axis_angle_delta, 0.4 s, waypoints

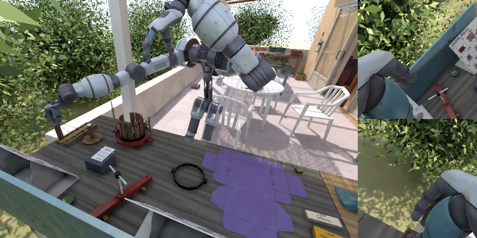R 1019 -467 170, 16 -2 -99, 39 -92 9, 22, tips 22 37 153, 30 79 155, 6 79 154. L 693 202 634, 0 0 -100, -100 0 0, 119, tips 21 14 152, 30 -130 154, 6 -130 154. Base. Camera 1172 732 743, -66 -57 -49, -67 74 4

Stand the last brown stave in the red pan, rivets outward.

right position: 0.1 -0.1 -2.3; rotation: 0.27 -0.96 -0.01 2.4; gripper: 1.2; thumb: 0.0 0.5 0.0; index: 0.0 -0.5 0.0; middle: 0.0 -0.4 0.0
left position: 0.0 0.0 0.0
base: 0.0 0.0 0.0
